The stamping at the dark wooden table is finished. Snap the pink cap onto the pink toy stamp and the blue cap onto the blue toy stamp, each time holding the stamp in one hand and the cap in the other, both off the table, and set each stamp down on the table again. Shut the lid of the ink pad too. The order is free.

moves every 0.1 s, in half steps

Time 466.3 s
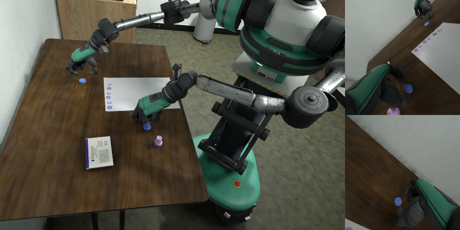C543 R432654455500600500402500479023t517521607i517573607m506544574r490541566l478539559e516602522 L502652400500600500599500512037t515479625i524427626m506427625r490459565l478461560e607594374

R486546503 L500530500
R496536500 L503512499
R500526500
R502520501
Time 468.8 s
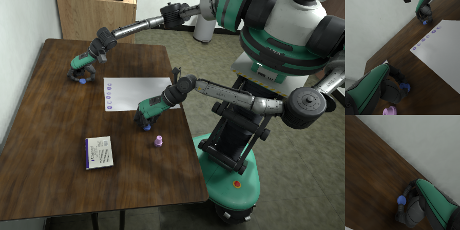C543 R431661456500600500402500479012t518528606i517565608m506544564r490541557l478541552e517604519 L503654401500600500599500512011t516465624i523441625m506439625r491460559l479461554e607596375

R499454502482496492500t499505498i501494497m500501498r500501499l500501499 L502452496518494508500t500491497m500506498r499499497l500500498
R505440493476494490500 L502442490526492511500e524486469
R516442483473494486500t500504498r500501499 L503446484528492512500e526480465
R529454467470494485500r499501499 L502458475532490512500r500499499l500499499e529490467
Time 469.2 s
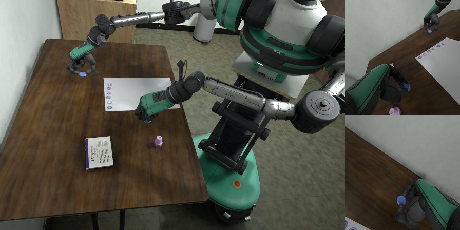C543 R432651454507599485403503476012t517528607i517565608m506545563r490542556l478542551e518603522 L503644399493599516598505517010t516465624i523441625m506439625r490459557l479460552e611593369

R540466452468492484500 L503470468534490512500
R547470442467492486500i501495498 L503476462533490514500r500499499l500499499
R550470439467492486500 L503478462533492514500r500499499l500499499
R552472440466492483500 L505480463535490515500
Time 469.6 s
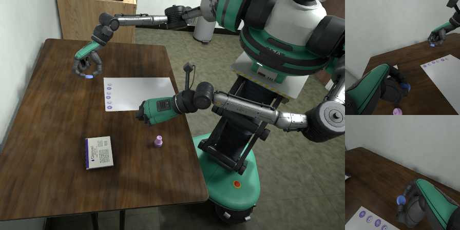C543 R443643440521589460406507468012t518528607i518565608m506545563r489543556l478542551e521607522 L503637392480589541596509526010t516465624i523441625m506439625r490458556l478459551e619596364

R549472441466492483500 L505480463535490515500
R549472441466492483500 L502480464534490512500
R549472441465492485500t499503498 L502480464534490512500
R550474439467492486500 L502480464533490514500
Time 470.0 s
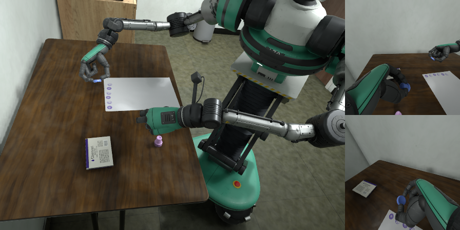C543 R454637427533574442409509460012t517528607i518565608m506545563r489543556l478542551e525614519 L503632385468574559593511536010t516465624i523441625m506439625r490457556l478459551e625601363

R550474439468492484500e516526483 L504482465533490514500
R550474439466492483500e515526480 L504482465533490514500
R550476439466492483500 L504482465533490514500
R550474439467492486500 L502482466535490515500
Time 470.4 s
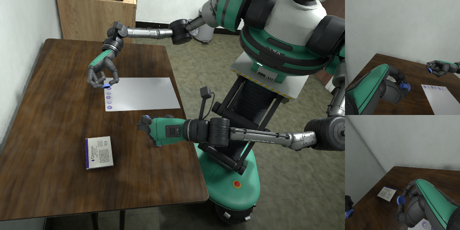C543 R464631415543557430412509453012t517528607i518565608m506545563r489543556l478542551e528620515 L503628379458557571589511544010t516465624i523441625m506439625r490457556l478459551e629607364

R551474437467492486500 L502480466535492515500
R551474437465494485500 L503480467533492514500
R550476439466494483500 L503480467533490514500
R550476439468492484500 L503482468534490512500
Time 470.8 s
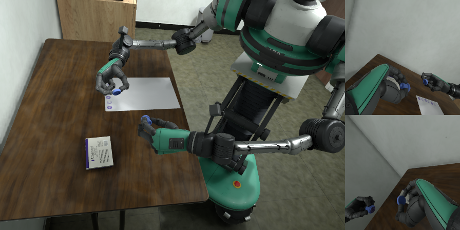C543 R477624400553530421416506446012t517528607i518565608m506545563r489543556l478542551e533627507 L503623371447530580584507553010t516465624i523441625m506439625r490457556l478459551e630613369

R551476437467492486500 L502482470534490512500
R551482437469492487500 L494486484531490513500
R548488440473494486500 L483492504529490513500
R543494446477494488500 L474496526524492510500t499491497m500507497e480516531
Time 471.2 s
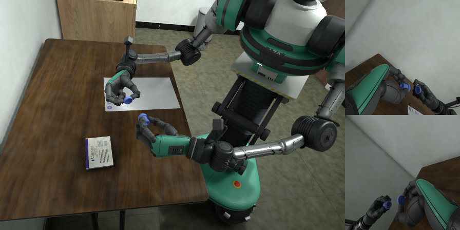C543 R487620387560507420420502440012t517528607i518565608m506545563r489543556l478542551e539633497 L501619369440507580580502560010t516465624i523441625m506439625r490457556l478459551e628617374

R535498454482496492500 L471498538518494508500
R521500472489498495500 L478502530511498505500
hold
L499498502
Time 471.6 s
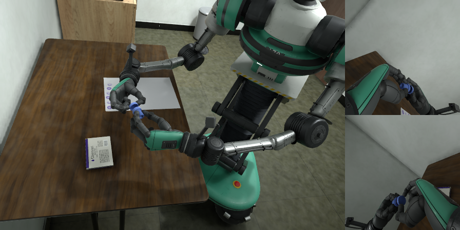C543 R491620382561500421421500439012t517528607i518565608m506545563r489543556l478542551e543635491 L497619374439500579579500561010t515466624i523441625m506439625r490457556l478459551e625619379

hold
hold
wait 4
R502498501503502503500 L499498502497498497500
R503498499507502505500 L498498506493496495500
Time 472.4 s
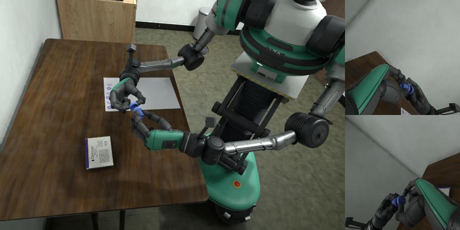C543 R491620382561501420420500439012t517528607i518565608m506545563r489543556l478542551e543635491 L497619374439501579579500561010t515466624i523441625m506439625r490457556l478459551e625619378

R503498497
R504498495502502501500 L498498506
R504500495 L496498505
R504500495t500505498i501493497m500500501 L496498505
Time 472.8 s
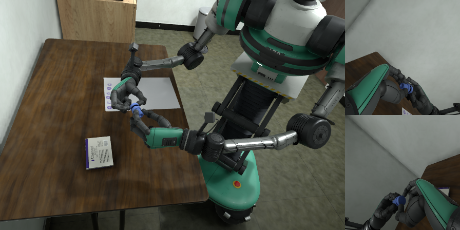C543 R491620381559504420420500440012t517528607i518565608m506545563r489543556l478542551e542635492 L496619375438504578578500562010t515466624i523441625m506439625r490457556l478459551e626619378

R504500495t500511496i502488494m500500502r500500501l501499501 L498500506
R505498493t501517492i503482490 L497500507
R505498493m501500500 L496500509
R506498492t502519491i504481490m500500499r500501499l500501499 L494500508t500489497i499505499m500508497
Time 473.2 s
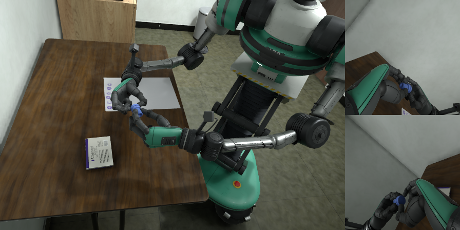C543 R492620380559504420420500441012t517528607i518565607m507545564r490542557l479541552e542635492 L496619376438504578578500562010t515465623i523441625m506439625r490457556l478459551e625619378

R508498491 L493500512t500488496i499506498
R509498489 L494500515t501486496i499507498m499509496
R511498490 L494500515m499509496
R512498488 L493500517
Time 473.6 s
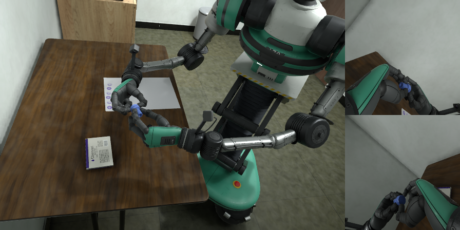C543 R492620379559504419419500441012t516528606i517565608m506545563r490543556l478542551e543635491 L495619376437504578578500563010t515465623i524442625m506439625r490457556l478459551e625619378

hold
R511496490t503517494i504480488m500500499 L493500517
hold
hold
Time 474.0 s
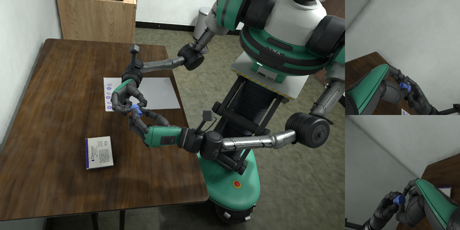C543 R492620379559504419419501441012t517529605i519566608m506545563r490543556l478542551e543635491 L495619376437504578578500563009t515465623i524442625m506439625r490457556l478459551e625618378

R508496497 L497502512
R504496502 L502502505
R500496504 L502502501
R498496506 L503502497
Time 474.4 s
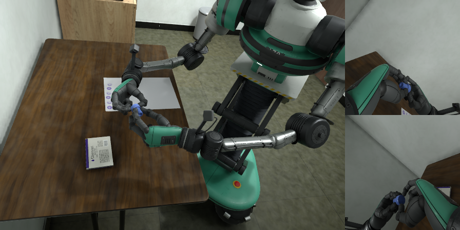C543 R492620380560504420420501440012t517528606i520565608m506545562r490543556l478542551e543635492 L496619376438504578578500562010t515465624i524442625m506439625r490457556l478459551e625619378

hold
Lt500488496
hold
Rt503518491 Lt500489497i498506498m500508497
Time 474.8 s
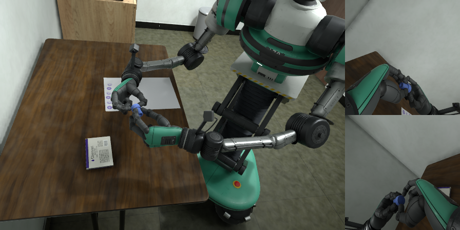C543 R492620380560504420420500440012t516528607i520565608m506545562r490543556l478542551e542635492 L496619376438504578578500562010t515465624i524442625m506439625r490457556l478459551e625619378

Rt503514494i501484491 Lt500490497
Rt501505498i500494497 Li499505498m500507497
Rt500499500i500501500
Ri500502500 Lt500490497
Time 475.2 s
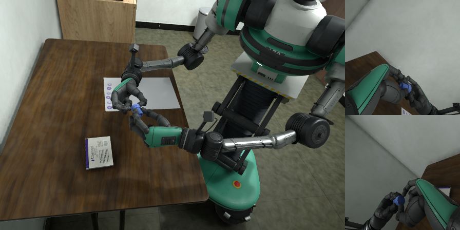C543 R492620380560504420420500440012t516528607i520565608m506545562r490543556l478542551e542635492 L496619376438504578578500562010t515466624i524442625m506440625r490457556l478459551e625619378

Rt500497500i500503500 Lt500490497m500506497
Rt500496500i500504500m500500501r500499501l500500501 Lt500492498i499503499m500505498
Rt500496500i498505500m500499505r500498503l501498503 Lt499493498m500504498
Rt500498499i498503499m500499506r500497504l501497504
